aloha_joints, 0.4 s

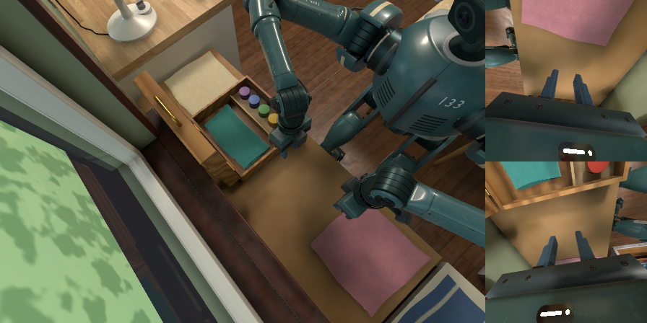R joints 124 43 -114 115 -67 72 -26, 407 -139 158, 6 13 -99, -100 -1 -6, 36. L joints 119 32 -107 111 -69 72 -16, 406 68 160, 7 -13 -99, 100 0 7, 30. Torso joints 263. Base. Camera 641 31 829, -15 -33 -93, -77 63 -10
[2.078, 0.559, -1.867, 1.943, -1.202, 1.265, -0.285, 0.28, 2.170, 0.749, -1.995, 2.005, -1.171, 1.264, -0.459, 0.33, 0.263, 0.000, 0.000, 0.000]

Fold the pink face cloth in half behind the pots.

[2.066, 0.786, -1.910, 2.010, -1.232, 1.311, -0.437, 0.46, 2.116, 0.510, -1.965, 1.916, -1.148, 1.188, -0.329, 0.46, 0.262, 0.000, 0.000, 0.000]
